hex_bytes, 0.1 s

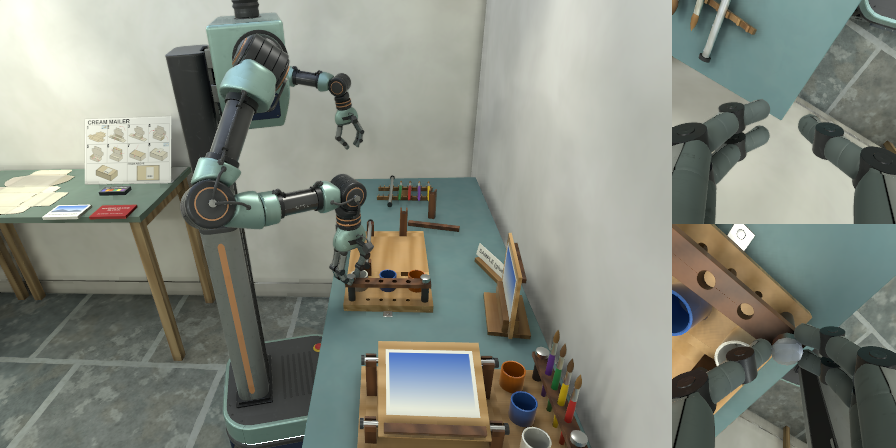R -1 668 945, 0 100 1, -78 0 -63, 18, tips 0 -18 145, 12 16 147, -12 18 147. L 26 574 1699, 14 99 6, -92 15 -36, 22, tips 0 20 146, 12 -19 147, -12 -19 146. Base. Camera 767, -3 48 88, 100 6 0

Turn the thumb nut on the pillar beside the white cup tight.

8008008007FE7FE7E9D4480080080080080C7FF800800800800800800800800800D40800800800800800800800800800800800800
